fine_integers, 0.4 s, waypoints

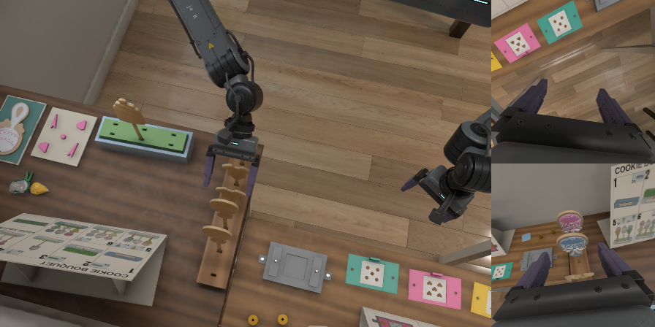R 489 -292 248, 80 9 -60, 12 -99 0, 90. L 361 156 222, 3 -10 -99, -47 -88 7, 94. Base. Camera 767 -154 1194, -34 -12 -93, -34 94 1
48881,-29165,24849,-27557,-1645,-13882,9030,36076,15611,22204,29622,-7286,851,9400,0,0,0

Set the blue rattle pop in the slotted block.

52881,-28597,22099,-27522,-1754,-13853,9030,36076,15603,22207,29620,-7285,852,9400,-6,-7,2
